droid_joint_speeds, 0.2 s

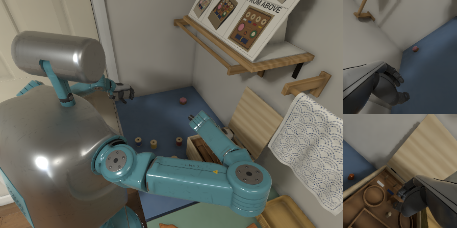R joints 125 70 -121 130 49 -81 98, 492 -350 131, 4 -3 -100, 84 -54 5, 6, tips 15 37 123, 21 57 125, 4 59 124. L joints 36 46 -29 137 24 -88 47, 493 221 105, 18 -2 -98, -98 6 -18, 28, tips 15 -25 124, 21 -68 125, 4 -68 125. Torso joints 209. Base. Camera -71 -524 807, 59 46 -67, 62 -78 2

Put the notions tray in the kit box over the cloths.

[-0.06, -0.01, -0.02, -0.01, -0.07, 0.03, 0.04, 1.00, 0.000, 0.000, 0.000, 0.000, 0.000, 0.000, 0.000, 0.000, 0.000, 0.00, 0.00, 0.00, 0.00, 0.00, 0.00, 0.00, 0.71, 0.000, 0.000, 0.000, 0.000, 0.000, 0.000, 0.000, 0.000, 0.000, 0.000, 0.000, 0.000, 0.00]
